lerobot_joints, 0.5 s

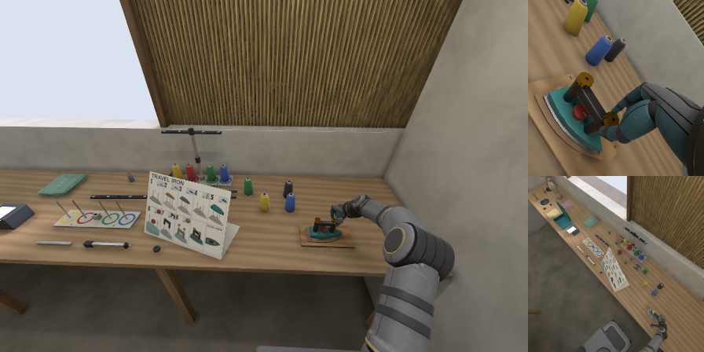R joints 34 55 22 74 12 25 -51, 630 -124 899, 1 0 -100, 96 27 0, 17, tips 14 18 105, 12 58 106, 6 37 59. Torso joints 584. Base. Camera 27 162 1575, 80 3 -59, 4 -100 0
{"j1.pos": 33.7, "j2.pos": 54.5, "j3.pos": 22.5, "j4.pos": 73.8, "j5.pos": 12.1, "j6.pos": 24.7, "j7.pos": -50.5, "grip.pos": 21, "thumb_x.pos": 13.8, "thumb_y.pos": 18.4, "thumb_z.pos": 104.7, "index_x.pos": 12.1, "index_y.pos": 58.1, "index_z.pos": 105.6, "middle_x.pos": 5.9, "middle_y.pos": 37.1, "middle_z.pos": 59.0, "t1.pos": 584.1, "forward.pos": 0.0, "left.pos": 0.0, "turn_left.pos": 0.0}

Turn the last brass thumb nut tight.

{"j1.pos": 33.6, "j2.pos": 54.5, "j3.pos": 22.4, "j4.pos": 73.8, "j5.pos": 12.1, "j6.pos": 24.6, "j7.pos": -50.5, "grip.pos": 3, "thumb_x.pos": 1.6, "thumb_y.pos": 30.0, "thumb_z.pos": 103.8, "index_x.pos": 25.2, "index_y.pos": 47.0, "index_z.pos": 104.2, "middle_x.pos": 5.9, "middle_y.pos": 37.1, "middle_z.pos": 58.2, "t1.pos": 584.2, "forward.pos": -0.1, "left.pos": -0.3, "turn_left.pos": 0.0}
